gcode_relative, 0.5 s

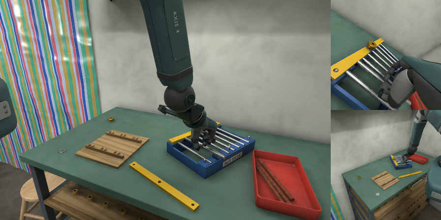R 455 -402 47, 4 -3 -100, 67 -74 5, 0, tips 18 36 107, 20 55 108, 6 45 62. Base. Camera -112 -331 393, 93 9 -36, 9 -100 0

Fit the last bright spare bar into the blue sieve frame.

G91 G1 X0.5 Y0.3 Z-7.0 A0.0 B-0.1 C-0.2 S0.0
M100 (base) 0.1 0.0 0.0
